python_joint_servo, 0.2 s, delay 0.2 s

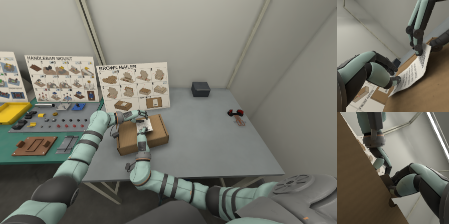R joints 17 5 -48 92 -66 -86 105, 487 -73 896, 82 -40 -40, 43 -2 90, 0, tips 12 35 104, 18 45 105, 3 46 104. L joints 55 3 -16 46 111 -71 -62, 567 -88 892, 7 -61 -79, -9 78 -62, 12, tips 13 -30 103, 17 -54 105, 4 -54 106. Torso joints 266. Base. Head -22 40. Camera 123 -31 1395, 64 -29 -71, -37 -93 4
right.servo_j([0.289, 0.085, -0.840, 1.597, -1.156, -1.507, 1.835])
right.gripper.move(0.000)
right.move_thumb(0.012, 0.035, 0.104)
right.move_index(0.018, 0.045, 0.105)
right.move_middle(0.003, 0.046, 0.104)
left.servo_j([0.953, 0.051, -0.273, 0.806, 1.940, -1.247, -1.084])
left.gripper.move(0.012)
left.move_thumb(0.013, -0.030, 0.103)
left.move_index(0.017, -0.054, 0.105)
left.move_middle(0.004, -0.054, 0.106)
torso.move(0.266)
base.move(0.000, 0.000, 0.000)
head.move(-0.384, 0.697)

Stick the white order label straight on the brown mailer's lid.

right.servo_j([0.299, 0.084, -0.832, 1.606, -1.147, -1.500, 1.817])
right.move_thumb(0.012, 0.035, 0.103)
right.move_index(0.018, 0.045, 0.104)
left.servo_j([0.956, 0.047, -0.270, 0.790, 1.941, -1.247, -1.095])
left.gripper.move(0.024)
left.move_thumb(0.013, -0.018, 0.106)
left.move_index(0.017, -0.055, 0.105)
